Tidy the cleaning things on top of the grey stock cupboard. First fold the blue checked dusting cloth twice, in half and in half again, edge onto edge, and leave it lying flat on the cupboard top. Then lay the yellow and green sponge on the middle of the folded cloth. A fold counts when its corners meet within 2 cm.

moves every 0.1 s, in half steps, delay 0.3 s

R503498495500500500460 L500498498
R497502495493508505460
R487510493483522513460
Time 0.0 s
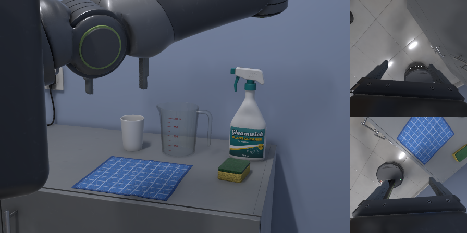C514 R471550490500600500587500549110e541496466 L299606483500600500587500549110e327571418

R479516494471538521500
R469518494462548527460
R462516494455554530460
R460514496451556529460
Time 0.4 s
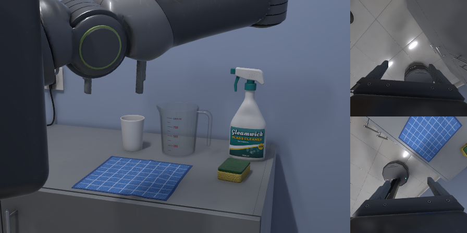C514 R469551489493599491592510538094e541501468 L299606483500600500587500549110e327571418

R460512498450554526468
R459510500448552526500
R459508502446550526500
R458504504444550525500
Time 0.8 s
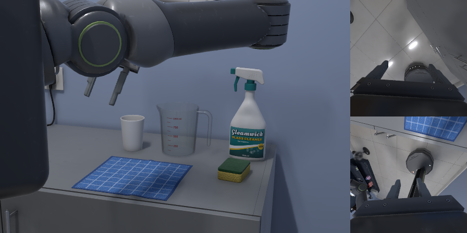C514 R460555489463587466593536490037e542511468 L299606483500600500587500549110e327571418

R460502506442550525500
R459502510442548525500
R460502514442546525500
R462502517442544525500
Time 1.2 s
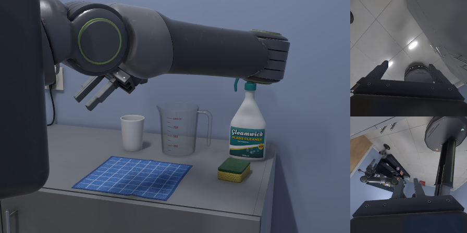C514 R451557491433559455572537441026e542527467 L299606483500600500587500549110e327571418

R465502519440544524500
R467504522439544526500
R469506524439542526500
R472506527439540526500
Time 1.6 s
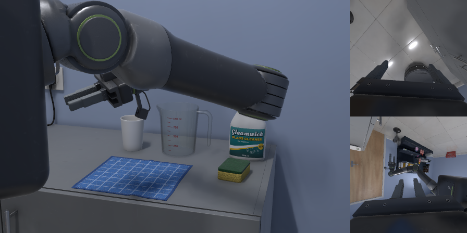C514 R443558495410524464540512409026e541544461 L299606483500600500587500549110e327571418

R476508528439540528500
R478512528439540530500
R480514529439538530500
R482516527438538532500
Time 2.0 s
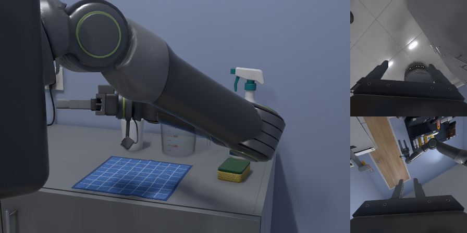C514 R436560501401493491511471405026e538560451 L299606483500600500587500549110e327571418

R486516528438538534500
R488516528440538535500
R492516529441538537500
R498516528443538539500
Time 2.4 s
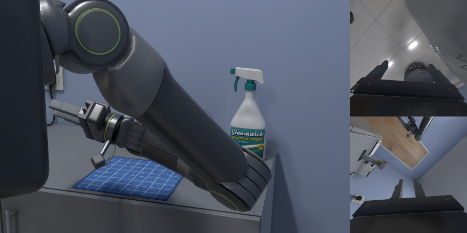C514 R432563508408473528498430429026e530577437 L299606483500600500587500549110e327570418

R503516527444536542500
R509516526446536542500
R513518525448538544500
R518522522448538546500
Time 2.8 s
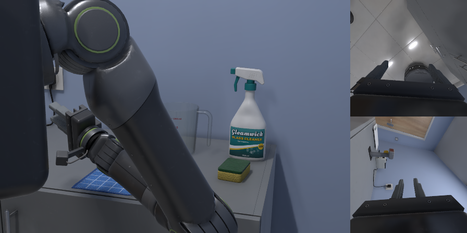C514 R430567515431470566508406466026e514591422 L299606483500600500587500549110e327570418

R521526519449538549500
R521530515451538549500
R520534510453538550500
R519538506453538552500
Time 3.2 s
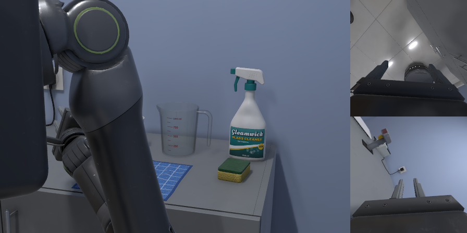C514 R433572521462483591537407499026e493600411 L299606483500600500587500549110e327570418

R516544499453540552500
R511546494455540552500
R506548489457542552500
R503552484457542552500
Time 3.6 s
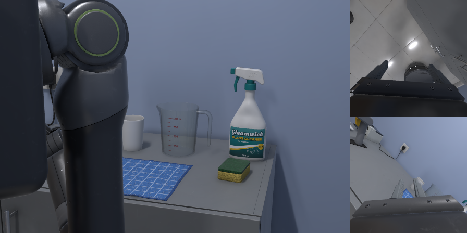C514 R437580523492510599572432513026e474602407 L299606483500600500587500549110e327570418

R500552480457546550500
R497550475457548548500
R494544468458550545500
R495538464459554539500
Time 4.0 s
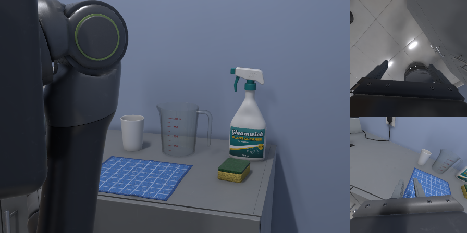C514 R438591521512543589595469503026e459602411 L299606483500600500587500549110e327570418

R495528464465550530500
R496518469473542521500
R498508479483528513500
hold
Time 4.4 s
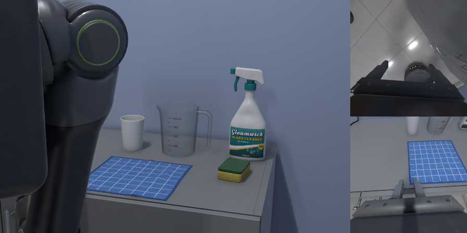C514 R437600514524573564595496469026e451601422 L299606483500600500587500549110e327571418

R503500496
hold
hold
hold
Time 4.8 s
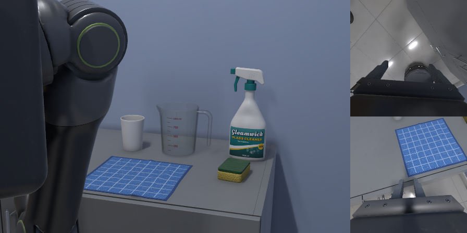C514 R436602511527581552589500454026e449600429 L299606483500600500587500549110e327571418

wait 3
R507512507
R512528519
R515536526
R515538526
